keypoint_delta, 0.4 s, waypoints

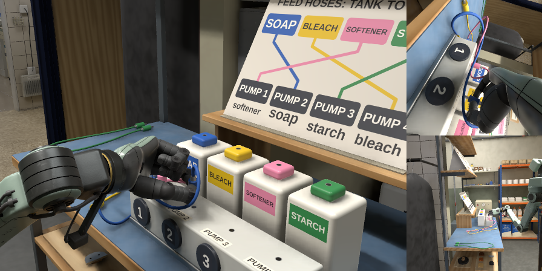R -9 321 674, 93 34 15, -12 -9 99, 2, tips 24 41 129, 24 70 131, 8 54 76, -14 51 67. Base. Camera 443, 0 32 95, 100 0 0

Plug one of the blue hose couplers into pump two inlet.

R500501500500498505501499496t501522487i505478486m500500500r500500500 B500500500
